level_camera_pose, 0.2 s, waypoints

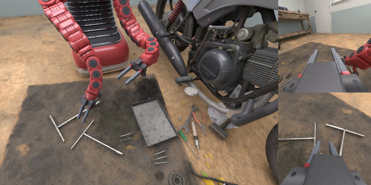R -312 724 392, -39 71 -58, -83 -1 55, 30. L -58 461 464, -63 9 -77, -77 0 63, 45. Camera 794, 3 77 64, 100 -4 0
R422681348461571442417499555030 L486615366437509423423500563045

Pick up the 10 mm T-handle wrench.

R426680340469573439411500545030
